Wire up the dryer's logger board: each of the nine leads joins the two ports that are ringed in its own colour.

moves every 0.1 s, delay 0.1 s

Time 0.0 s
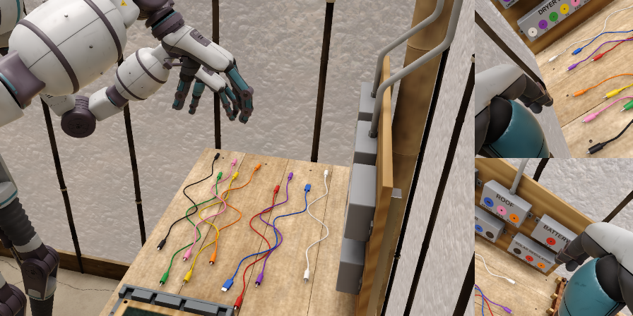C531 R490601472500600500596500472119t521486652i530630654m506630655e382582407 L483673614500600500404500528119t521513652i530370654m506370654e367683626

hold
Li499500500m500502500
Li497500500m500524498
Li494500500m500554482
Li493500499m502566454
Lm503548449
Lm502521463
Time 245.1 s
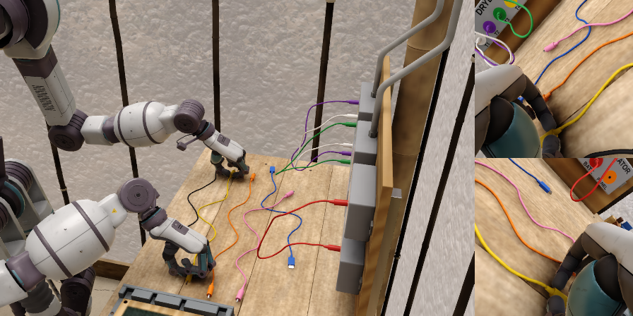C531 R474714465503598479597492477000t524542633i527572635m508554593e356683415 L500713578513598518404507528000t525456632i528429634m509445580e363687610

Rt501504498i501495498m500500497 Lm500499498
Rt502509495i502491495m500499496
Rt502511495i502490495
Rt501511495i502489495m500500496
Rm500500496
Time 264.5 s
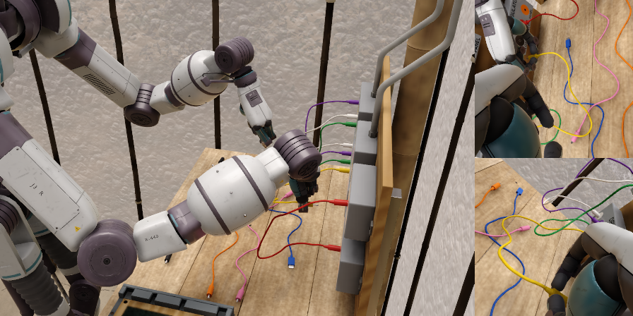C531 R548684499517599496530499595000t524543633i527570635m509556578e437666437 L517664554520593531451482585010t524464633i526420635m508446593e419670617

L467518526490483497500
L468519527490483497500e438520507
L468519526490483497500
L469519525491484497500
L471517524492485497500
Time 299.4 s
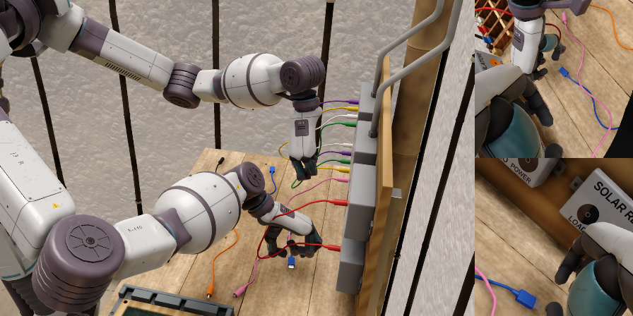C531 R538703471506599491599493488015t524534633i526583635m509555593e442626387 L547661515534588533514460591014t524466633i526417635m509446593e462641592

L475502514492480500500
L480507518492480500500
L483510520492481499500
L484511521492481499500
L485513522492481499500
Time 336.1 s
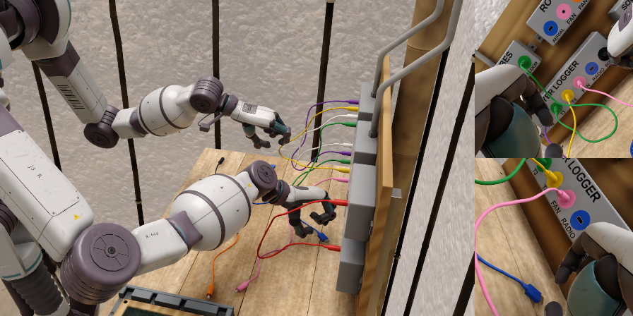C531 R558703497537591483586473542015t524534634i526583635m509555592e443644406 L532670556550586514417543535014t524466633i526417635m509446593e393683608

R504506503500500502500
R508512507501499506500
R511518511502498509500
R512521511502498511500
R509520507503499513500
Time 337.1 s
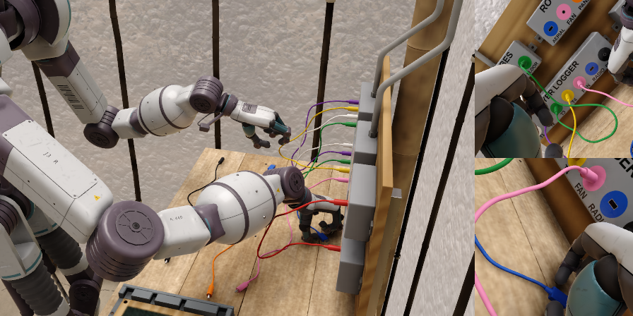C531 R562714502513599490590492543014t524535632i526583635m509555592e453639415 L532670556550586514417543535014t524466633i526417635m509446593e393684608

R500505500500500500500
L501500500
hold
R500504499t501502501i501496500
Rt501503501i501495500
R500503499
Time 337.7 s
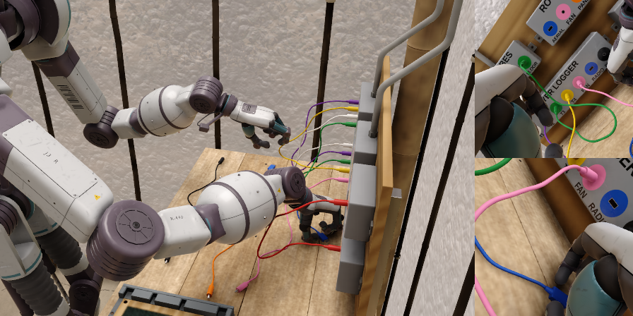C531 R562714502513599490590493544013t523535633i526581635m509555592e453639415 L532670556549586514416543535014t524466633i526417635m509446593e393684608

Rt500503500i500495500
Ri500495500
Rt500503500i500495500
Rt501503501i501495501
R499502499t501503501
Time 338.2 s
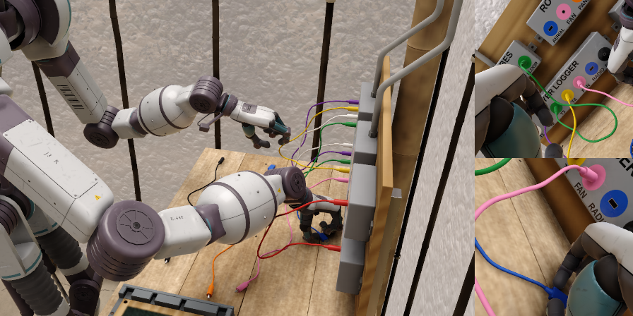C531 R562714502513599490590493543006t523538633i527574635m509555592e453639415 L532670556550586514416543535014t524466633i526417635m509446593e393684608

R498502499496500498500t501501499i500498499
R498501500490501495500t501508496i501492495m500500497
R498500501485501492500t502514493i503486492m500499496
R499499501483502490500t502516493i503485492
R499499501482502490500t502518492i503484491m500500496
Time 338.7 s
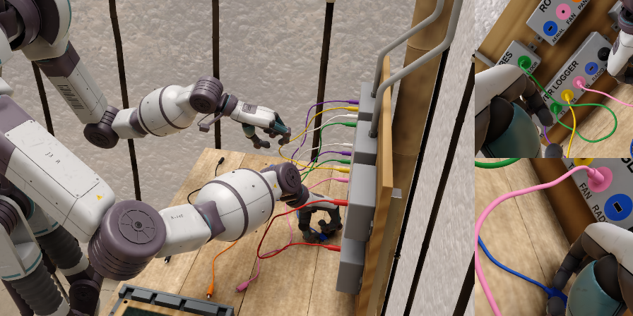C531 R562714501520595476590492544003t524540632i528572635m509554589e454641418 L532670556550586514416543535014t524466633i526417635m509446593e393684608

R499500502483502491500i502484491m500500496
R499500501483501491500m500500496
R500501501483501492500m500500496e507501518
R499501501483502492500
R500501501483502492500i502483490m500500496
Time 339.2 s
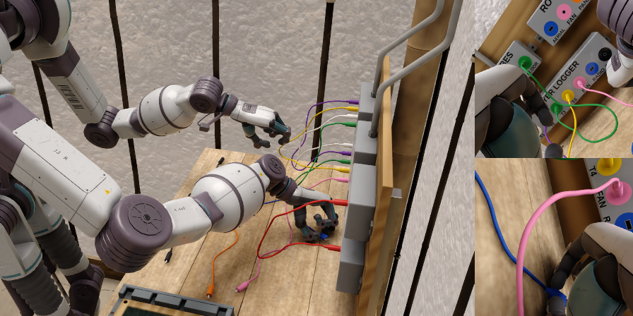C531 R562713501532581450589491544002t523541633i529572635m509554583e456642427 L532670556550586514416543535014t524466633i526417635m509446593e393684608

R499500501486502491500
R499496500490501490500m500501497
R496489500497500489500
R492483501503498490500e495500485
R490481501508498493500e494497478
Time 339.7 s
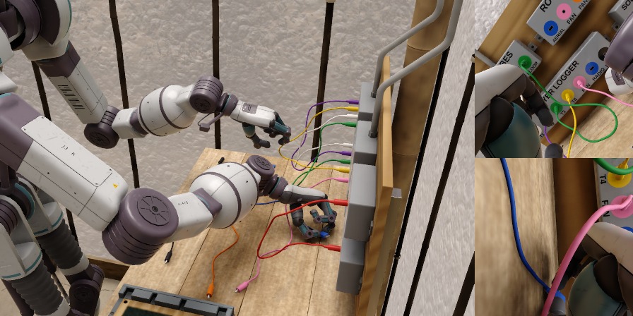C531 R562709501543566438588483544003t523540633i527572635m509555579e455644428 L532670556550586514417543535014t524466633i526417635m509446593e394684608

R491481501511497500500
R493486501510497503500
hold
hold
R500501500500500501500
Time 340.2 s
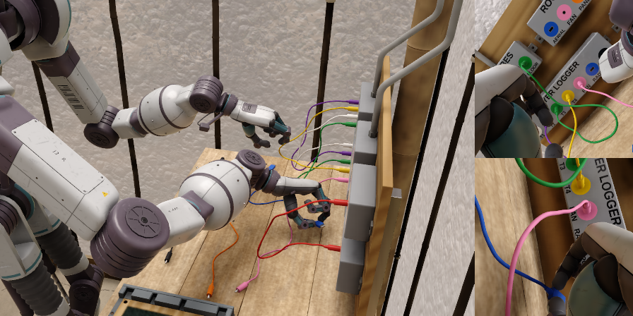C531 R558703502546573449586476545003t523540633i527572635m509555579e454642421 L532670556550586514417543535014t524466633i526417635m509446593e393684608

hold
hold
hold
R500493500
R500483501
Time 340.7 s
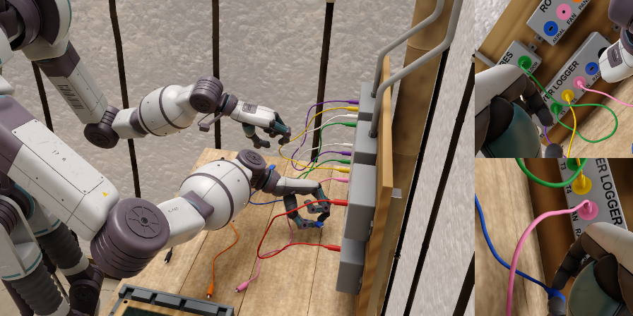C531 R558702502546573449586477545003t523540633i527572635m509555579e454642420 L532670556550586514417543535014t524466633i526417635m509446593e393684608

R500466501
R500455501e508482492
R501445501e511476491
R502442502500499501500e512474491
R502448507500494505500e512473490
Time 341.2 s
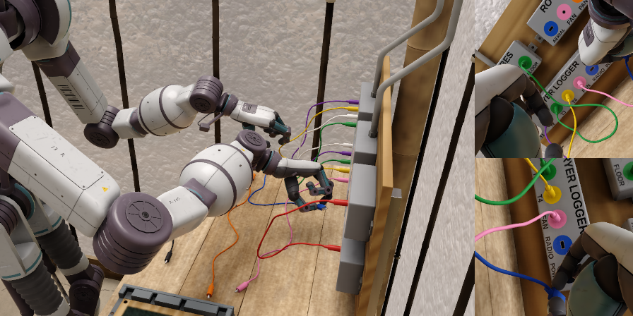C531 R559682502546573449586477545003t523540633i527572635m509555579e458633416 L532670556550586514417543535014t524466633i526417635m509446593e393683608

R504455510500488508500e512471488
R506467512501484510500e510472488
R506480512501483511500e508475490
R506490513502482511500e506478492
R506493513502481510500
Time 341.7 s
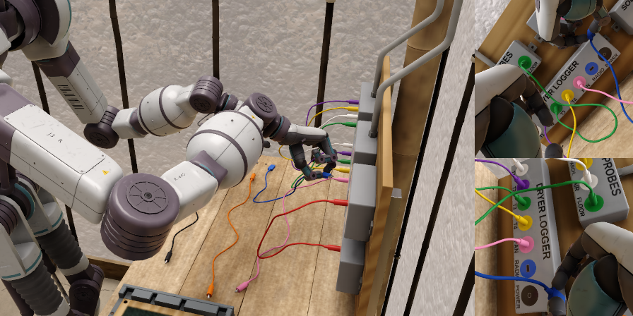C531 R561665508545580460576488563003t523540633i527572635m509555579e463620411 L532670556550586514417543535014t524466633i526417635m509446593e393684608

R506494514503481510500
R506495514503481509500t504517492
R506496515504481508500
R505497515505480507500
R505501515506480507500
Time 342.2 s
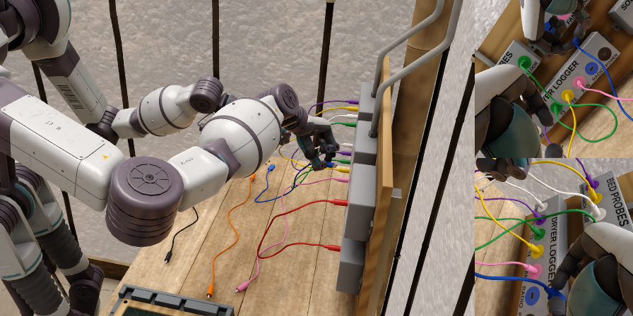C531 R563663516543587478553495584003t523540633i527572635m509555579e465611410 L532670556550586514416543535014t524466633i526417635m509446593e393684608

R505507512507481506500
R503524505506484505500
R502541495505487504500
R500552488503492503500e492519498
R501551485e492519498
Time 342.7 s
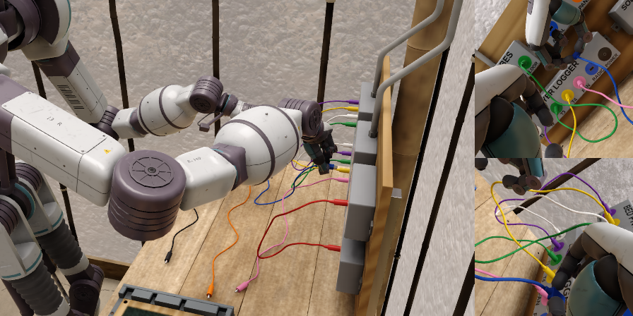C531 R565673519539592497529491595003t524540633i527572635m509555579e464614410 L532670556549586514416543535014t524466633i526417635m509446593e393684608

R506535492
R511521501
R513505507
R509499507
hold
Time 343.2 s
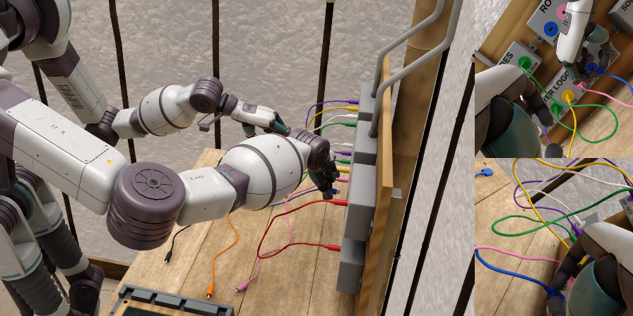C531 R569686518538592499527490596003t524540633i527572635m509555579e465618415 L532670556550586514417543535014t524466633i526417635m509446593e393684608

hold
hold
hold
hold
R502500500500500499500
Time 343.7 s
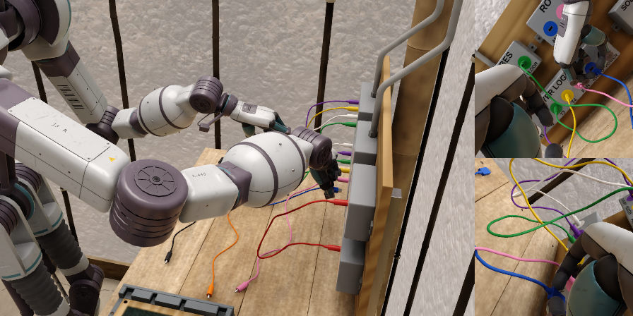C531 R569685518538592499528490596003t524540633i527572635m509555579e465618415 L532670556550586514416543535014t524466633i526417635m509446593e393684608

R504499500500500498500
R506499499500500498500
R506499499500500498500
R505500499
R503500499
